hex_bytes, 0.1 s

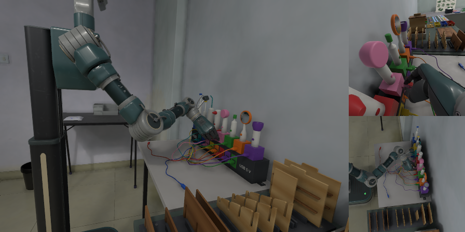R 228 238 811, 62 74 27, 26 13 -96, 0, tips 12 40 122, 15 59 127, 6 45 63, -10 43 56, -22 42 51. Base. Camera 355, 1 17 99, 100 -6 0

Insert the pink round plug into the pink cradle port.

7E581A7E7800800800FFF7F47DE81A7FB825819800800800800800800800800800800800800
